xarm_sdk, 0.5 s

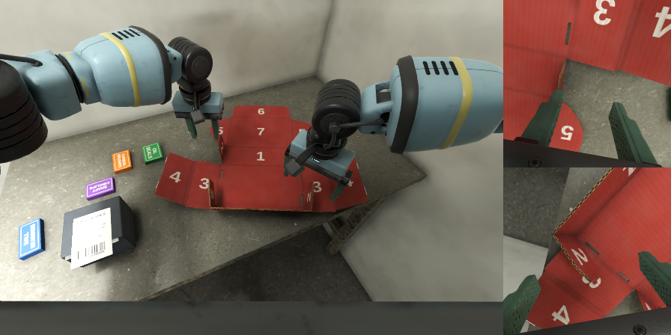R 466 -134 113, 3 -1 -100, 57 82 1, 107. L 628 128 110, 3 1 -100, 5 100 1, 50. Base. Head 0 52. Camera 170 0 546, 62 0 -79, 0 -100 0
right.set_servo_cartesian([465.7, -134.3, 112.9, 179.7, 1.6, 145.2])
right.set_gripper_position(826)
left.set_servo_cartesian([627.8, 127.9, 109.9, 179.3, 1.7, 177.3])
left.set_gripper_position(389)
base.move(0.0, 0.0, 0.0)
head.move(0.1, 52.0)

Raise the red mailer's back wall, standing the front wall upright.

right.set_servo_cartesian([440.7, -80.6, 111.3, 180.1, -0.3, 131.1])
right.set_gripper_position(850)
left.set_servo_cartesian([664.2, 90.6, 105.9, 179.3, 0.6, 177.6])
base.move(-0.1, 0.1, 0.0)
head.move(0.2, 51.8)
